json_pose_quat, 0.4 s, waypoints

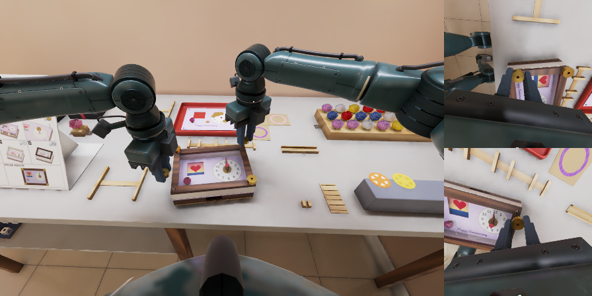R 518 -65 101, 1 0 -100, 58 -81 0, 22. L 393 138 106, 1 0 -100, 98 -19 1, 22. Base. Head 0 44. Camera 111 0 456, 72 0 -69, 0 -100 0
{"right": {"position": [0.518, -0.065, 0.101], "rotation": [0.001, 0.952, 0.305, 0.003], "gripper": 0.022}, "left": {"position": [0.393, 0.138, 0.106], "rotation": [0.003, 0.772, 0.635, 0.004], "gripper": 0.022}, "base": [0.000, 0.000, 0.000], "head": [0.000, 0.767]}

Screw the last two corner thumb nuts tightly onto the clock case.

{"right": {"position": [0.518, -0.066, 0.101], "gripper": 0.000}, "left": {"position": [0.377, 0.129, 0.103], "rotation": [0.001, 0.777, 0.630, 0.000], "gripper": 0.000}}
